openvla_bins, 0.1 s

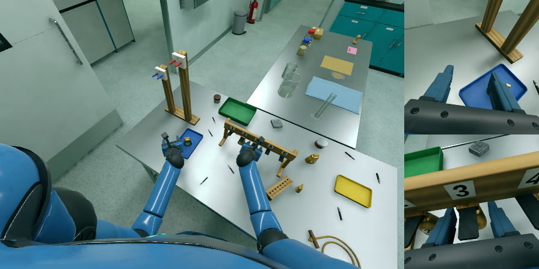R 279 65 932, 43 -20 88, 84 44 -31, 55. L -164 31 924, -23 -36 90, 96 -25 15, 62. Base. Camera 900, 0 -58 -82

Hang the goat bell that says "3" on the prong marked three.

125 133 125 128 128 128 150 128 128 128 128 128 128 168 128 128 128
